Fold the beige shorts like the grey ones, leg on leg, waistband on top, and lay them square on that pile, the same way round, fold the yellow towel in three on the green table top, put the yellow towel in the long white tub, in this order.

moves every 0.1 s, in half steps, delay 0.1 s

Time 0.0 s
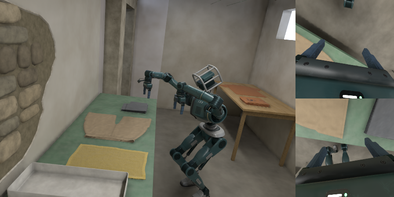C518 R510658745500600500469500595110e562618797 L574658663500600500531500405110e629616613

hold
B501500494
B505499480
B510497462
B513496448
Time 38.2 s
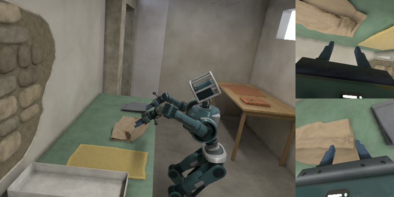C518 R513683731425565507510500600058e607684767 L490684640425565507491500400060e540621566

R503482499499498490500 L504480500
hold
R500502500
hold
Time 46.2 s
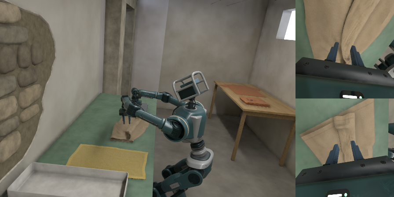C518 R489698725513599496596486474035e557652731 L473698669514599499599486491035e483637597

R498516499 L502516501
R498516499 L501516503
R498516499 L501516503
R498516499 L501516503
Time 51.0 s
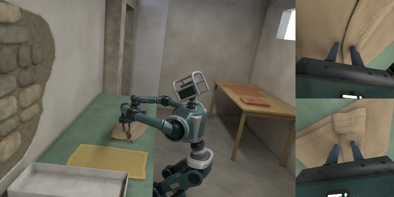C518 R489715725513599497596487474035e557660731 L473714670513599499599487491035e481645598

R500500500503500511496 L500500500500502512496
R503500499 L500500500500500507500
R504500500501500503495 L504500500501500503490
R505500499 L504500500
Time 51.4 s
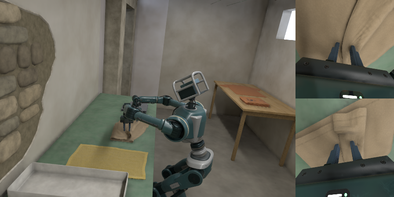C518 R489715725506600499596494474031e560661735 L474714670506600499599494491031e482643598

R505500499500500500496 L505500499500500500497
R505500499 L505500499
R505500499500500500495 L504500500500500500496
R505500499 L504500500
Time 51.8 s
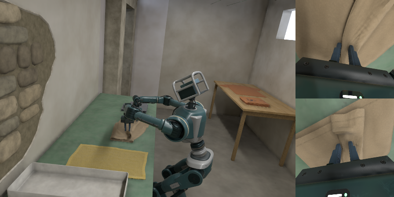C518 R490715724505600499596494474022e561661736 L475714670505600499599495491022e481643597

R504500500500500500496 L505500499500500500495
R504500500 L505500499
R505500499500500500496 L504500500500500500496
R505500499 L504500500
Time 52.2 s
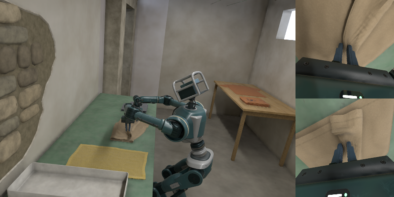C518 R491715724505600499596495474013e562661736 L476714670505600499599495491013e481643597

R504500498500500500497 L505500499500500500497
R504500498 L505500499
R505500499498500499504 L504500500500500500504
hold
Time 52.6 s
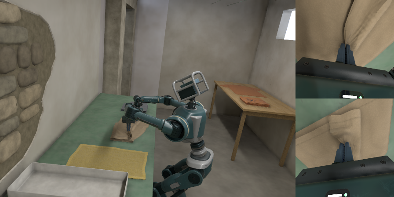C518 R492715724505600499596495474003e563661737 L477714669505600499599495491003e481642597

R502502501500500500500
R500502500500500500495 L500502500500500500495
hold
R500500500 L503500499
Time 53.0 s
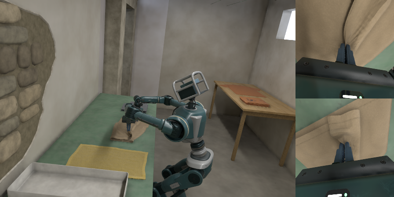C518 R493715724505600498596494474002e564661737 L477714670505600499599495491003e482642597

hold
L500500500
hold
hold
hold
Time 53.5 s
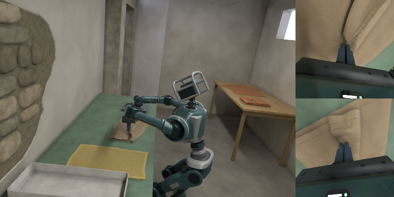C518 R493715724506600498596494474002e564661737 L477714669505600499599495491003e481642597

R503494499501500503500 L502496501501500503500
R504488500503500507500 L503490499500500507500
R504484500502500508500 L505486499499500509500
R505482499501500510500 L504486500499500509500
R505482499500500512500 L506486501501500510500
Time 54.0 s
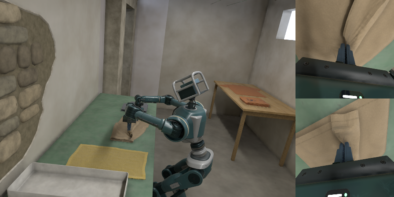C518 R493713724502600499597498474002e566660739 L478712669501600500600499491003e482640596

R508482498502500513500 L507484500503500511500
R510482499502500513500 L508484498502500513500
R510482499502500513500 L508484498501498514500
R510482499501500514500 L511486502501500514500
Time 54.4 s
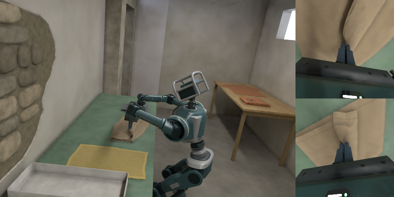C518 R495709723493600500596507474002e571659743 L479709669493600501599507491003e483637596

R513484498502500515500 L512488500500500516500
R515484498504498521500 L512488500501500522500
R517484499503498525500 L514488499502502524500
R520486498502498524500 L516488500502504524500
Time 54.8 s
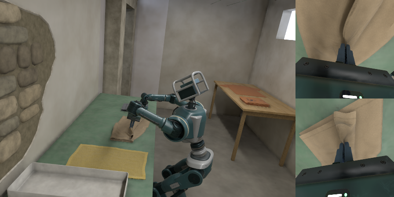C518 R497706723480598502595519475002e579658747 L482707669480598501598520491003e485632596

R523488497502498524500 L516488500501502526500
R523490497503498525500 L518492501501502526500
R523492497502498527500 L519492500501502526500e522470525
R523496497502496527500 L517496499501502526500
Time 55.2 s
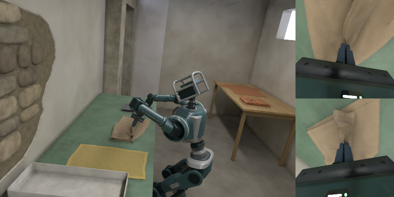C518 R502703722462593504590538477002e590660752 L485704669462593503592538490003e488626600

R522498499502498524500 L516498500501502526500
R519502500502498524500 L516500500499502525500
R517504499502498524500 L514502499499502525500
R517508499503500523500 L514504499500502523500
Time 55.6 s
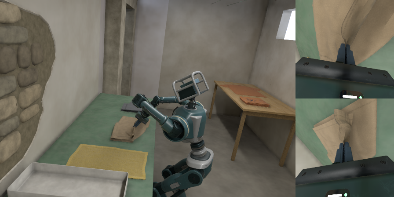C518 R506702722445584505581554479002e603662754 L489704669445584504583555489003e493622606

R517508499503500523500 L514506499500504523500
R516510500504498521500 L512508500499504521500
R514512499502498520500 L512508500499502521500
R512514500500500519500 L512510500499500518500
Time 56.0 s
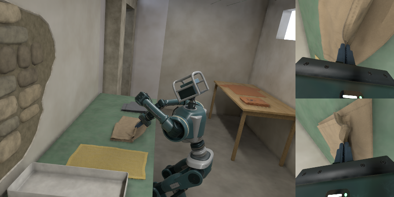C518 R510704722432573506571568481002e613665754 L492705669432573506572568487003e497621614

R512514500501500517500 L510510499500502516500
R511512502502500515500 L507508500500502516500
R509510501502500513500 L507506500499502513500
L504504500
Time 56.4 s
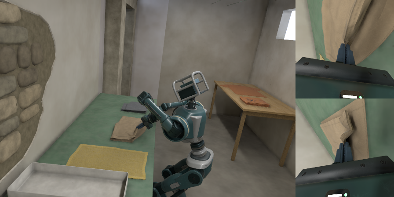C518 R513707722423564507562576482002e620667754 L494707669424564506563576486003e501622621

R502502501501500503500 L502502501501500503500
R500500500
L500500500
hold
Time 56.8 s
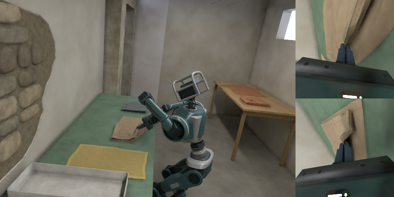C518 R513708721421561507560578483002e622668754 L495708669421561507560579486003e503623623

hold
R503504499 L504504498
R507508500 L507508497
R511512502 L511512497501498498500
R512512503 L512512496
